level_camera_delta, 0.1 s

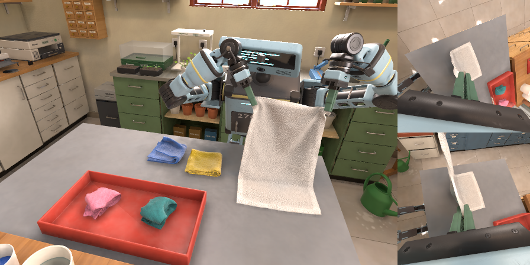R 210 351 834, 44 84 -33, -26 -23 -94, 3. L 456 340 771, -13 95 -28, -72 -29 -64, 4. Base. Camera 1476, 1 50 86, 100 -2 0

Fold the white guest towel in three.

R505525524510498498498 L505524523510500497496
